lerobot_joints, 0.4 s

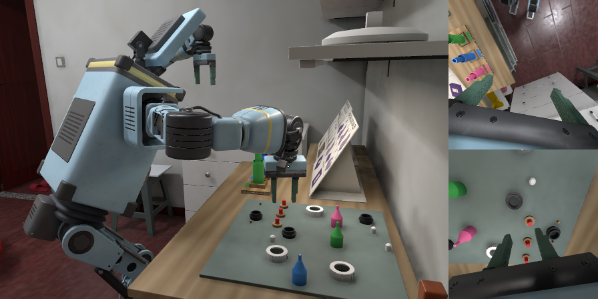R joints 116 112 -90 120 93 -81 -44, 296 -541 102, 7 8 -99, -78 63 0, 44. L joints 146 24 -76 84 113 -115 68, 484 120 402, 0 0 -100, 0 100 0, 110. Torso joints 357. Base. Camera -384 -1179 476, 58 78 -24, 80 -60 -3
{"right_j1.pos": 115.8, "right_j2.pos": 112.2, "right_j3.pos": -90.3, "right_j4.pos": 120.4, "right_j5.pos": 93.1, "right_j6.pos": -80.6, "right_j7.pos": -43.5, "right_grip.pos": 40, "left_j1.pos": 146.0, "left_j2.pos": 24.2, "left_j3.pos": -76.3, "left_j4.pos": 83.9, "left_j5.pos": 112.7, "left_j6.pos": -115.1, "left_j7.pos": 67.8, "left_grip.pos": 100, "t1.pos": 356.8, "forward.pos": 0.0, "left.pos": 0.0, "turn_left.pos": 0.0}

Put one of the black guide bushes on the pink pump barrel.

{"right_j1.pos": 112.8, "right_j2.pos": 113.6, "right_j3.pos": -94.5, "right_j4.pos": 115.8, "right_j5.pos": 87.9, "right_j6.pos": -77.5, "right_j7.pos": -49.1, "right_grip.pos": 40, "left_j1.pos": 146.4, "left_j2.pos": 24.1, "left_j3.pos": -76.1, "left_j4.pos": 83.6, "left_j5.pos": 112.8, "left_j6.pos": -115.4, "left_j7.pos": 67.8, "left_grip.pos": 100, "t1.pos": 354.6, "forward.pos": -0.1, "left.pos": 0.1, "turn_left.pos": 0.0}
